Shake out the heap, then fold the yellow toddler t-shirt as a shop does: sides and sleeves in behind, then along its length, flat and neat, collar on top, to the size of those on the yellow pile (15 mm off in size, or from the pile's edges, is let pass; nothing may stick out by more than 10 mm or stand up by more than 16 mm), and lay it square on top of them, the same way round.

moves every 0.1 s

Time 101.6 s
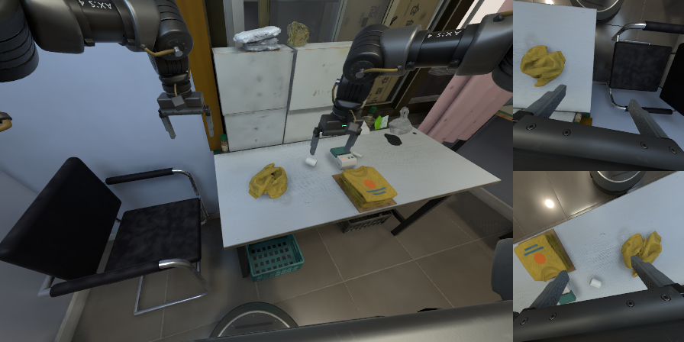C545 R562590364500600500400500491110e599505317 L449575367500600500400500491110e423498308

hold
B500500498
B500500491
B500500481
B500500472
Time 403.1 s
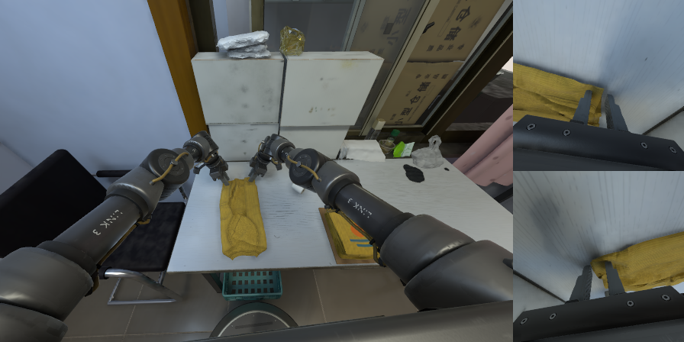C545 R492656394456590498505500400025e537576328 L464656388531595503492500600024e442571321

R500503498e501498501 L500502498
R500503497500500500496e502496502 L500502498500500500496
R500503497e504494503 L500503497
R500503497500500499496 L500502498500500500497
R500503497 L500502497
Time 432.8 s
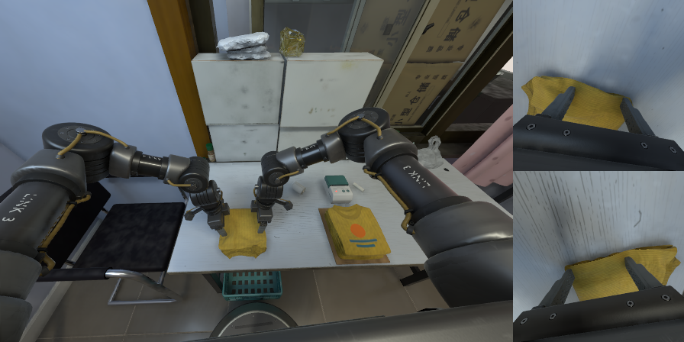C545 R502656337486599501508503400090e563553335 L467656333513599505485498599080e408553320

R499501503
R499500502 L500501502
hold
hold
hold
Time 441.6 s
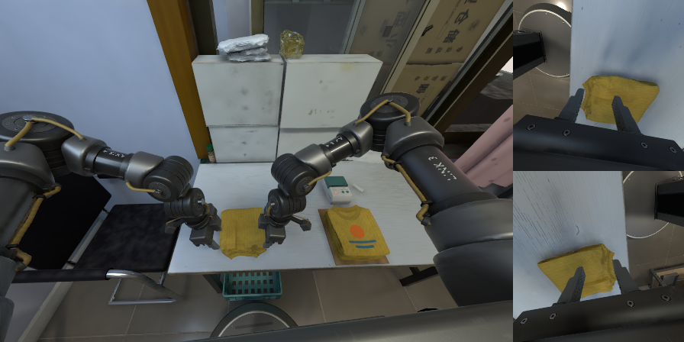C545 R507639311480598500501500400050e571545335 L467639310521598500499500600050e397545316

R498505498503499499500 L502504498502499502500
R498509496504499497500 L505508496504499503497
R497512495505499496500 L506512495505498504500
R496514494506499496497 L507514494506497505500
R496515494506499496500 L507516493506497505500
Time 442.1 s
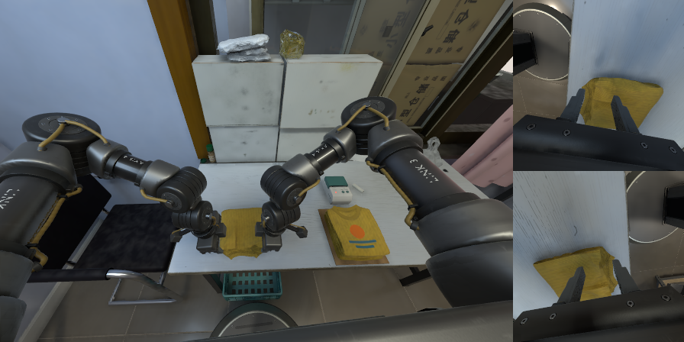C545 R506644309485599507503508400046e562547335 L470644308515599508495492600047e406548319

R496516495506499496500 L507516494505498505500
R497515496505499497500 L506515495505498504500
R498515497504499498500 L504514497504498503500
R499514499 L502514498
R500514500 L500515499
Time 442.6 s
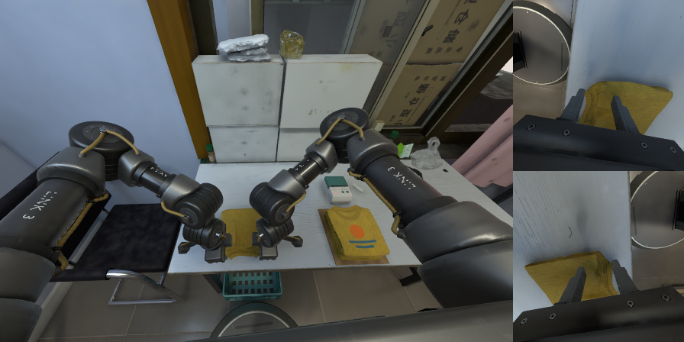C545 R504652308488598514505514401047e552553334 L472652306509598515493486599047e418554322

R500514500 L499515500
R500514500 L500514500
R500513500 L500513500
R501511500 L500511500
R501510499 L500509500e501505501
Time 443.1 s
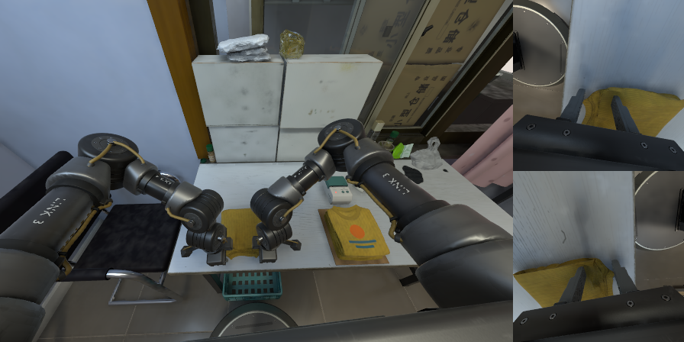C545 R505658308488598514505514401047e553560334 L472658306509598515493486599047e417561321

R500506500 L500506500e503504500
R500503500
hold
hold
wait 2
R500502500500500500496 L500501501500500500495
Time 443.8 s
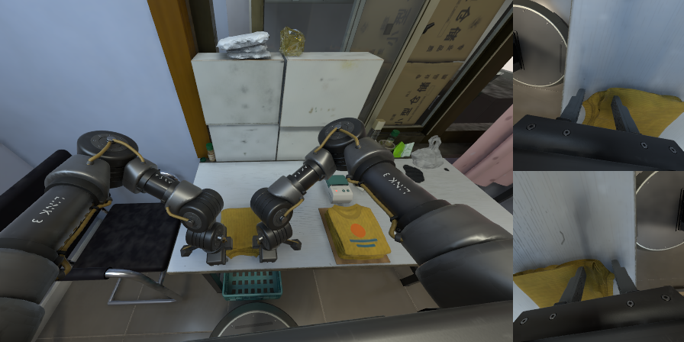C545 R505657308488598514505514401046e553559334 L472657306509598515493486599047e417559322

R499502501501501500492 L500501501501500500491
R499502502 L500501502502500500500
R500501502502500500497e494497499 L500501502502500501497
R500501503503500500500 L500501503502500501500
R500501503503500500496 L500501504502499500496
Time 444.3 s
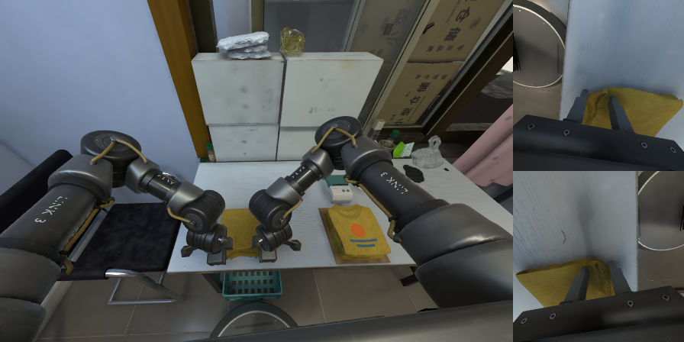C545 R504657309489598517504518402032e551558334 L472657307508598518493483598032e419559322

R500502504502500500500 L500501505503499500500
R500501504502500500496 L500501504503500500496
R500502505503501500500 L500501504503500500500
R500501504503501500497 L500501503502500500496
L500502503502500500500
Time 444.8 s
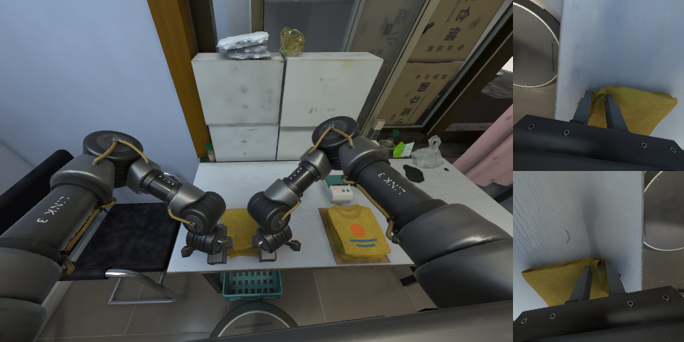C545 R504657310489597521504522402025e549558334 L472657309509597522493479598024e420560322

R500502502501500500497 L500501502
R500502502 L500501502501500500500
hold
hold
hold
R500502501502500500497 L500502502502500500497
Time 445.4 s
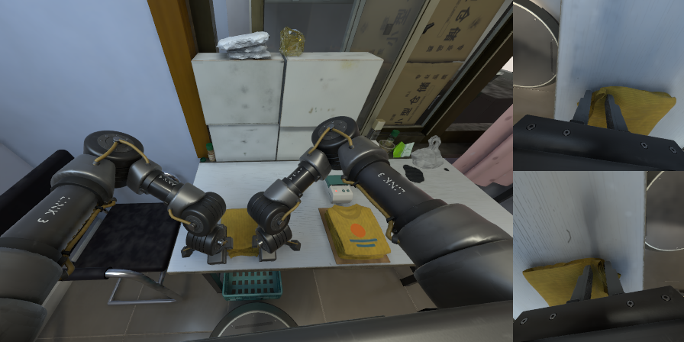C545 R504657311489597522504522403022e548558334 L472657309509597522493478597024e420560322

R499502502503500501506 L500502503503500500494
R499502502504500501500 L500502503504499500500
R499502503504501501506 L499502504505499500492
R499502503504501500500 L500502504505499500500
R500502503504500500506 L500502503505500501496
